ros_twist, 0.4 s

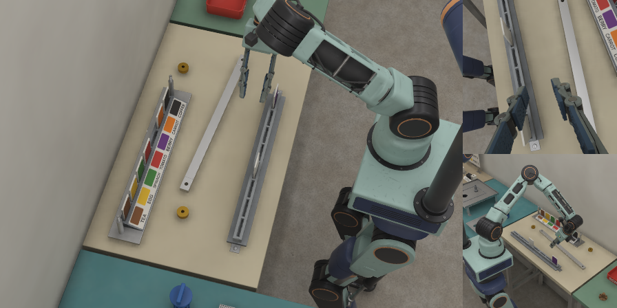R 414 -87 974, -4 50 -87, 100 9 1, 41. Base. Camera 122 1053 2585, 15 -50 -85, -94 -33 3

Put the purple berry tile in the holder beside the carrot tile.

twist: {linear: {x: -0.096, y: -0.132, z: -0.006}, angular: {x: 0.01, y: -0.01, z: 0.00}}
gripper: {position: 0.041}
cmd_vel: {linear: {x: 0.000, y: 0.000}, angular: {z: 0.000}}
